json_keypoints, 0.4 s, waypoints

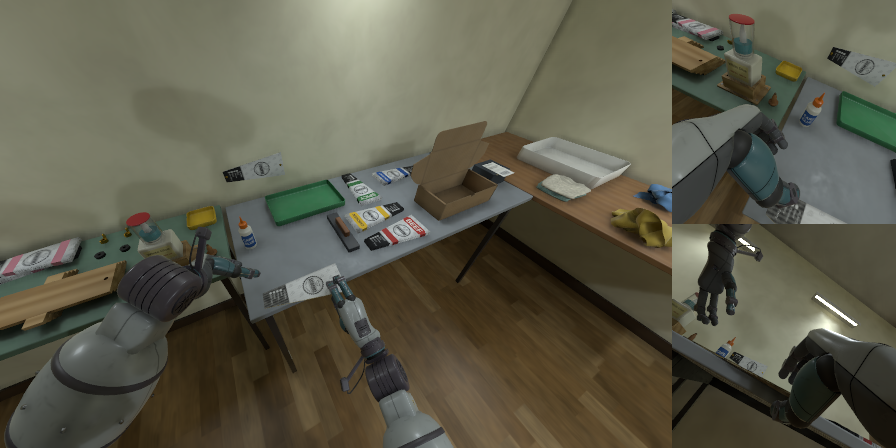R 568 -43 7, 88 32 -34, 32 11 94, 39, tips 22 26 153, 30 86 155, 6 86 154. L 603 201 110, 36 -58 -73, -55 -76 33, 62, tips 21 -17 153, 30 -99 155, 5 -100 155. Camera 222 -10 623, 72 -8 -69, -11 -99 0
{"right": {"points": [462.5, -82.4, 48.1, 558.7, -46.8, -20.9, 577.9, -40.0, 35.0], "thumb": [21.8, 25.9, 153.1], "index": [29.6, 85.7, 154.5], "middle": [6.2, 85.9, 154.4]}, "left": {"points": [560.2, 270.6, 198.0, 580.4, 169.7, 123.8, 625.9, 232.7, 96.4], "thumb": [21.4, -16.6, 153.3], "index": [30.2, -98.7, 154.8], "middle": [5.4, -99.9, 154.6]}}

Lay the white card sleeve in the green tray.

{"right": {"points": [462.6, -82.2, 47.6, 561.3, -45.9, -14.7, 576.0, -40.7, 28.6], "thumb": [21.8, 32.2, 153.1], "index": [29.6, 77.6, 154.6], "middle": [6.2, 77.7, 154.4]}, "left": {"points": [560.2, 270.8, 197.9, 580.3, 169.9, 123.7, 626.0, 233.0, 96.2], "thumb": [21.5, -16.6, 153.3], "index": [30.2, -98.9, 154.8], "middle": [5.9, -99.9, 155.0]}}
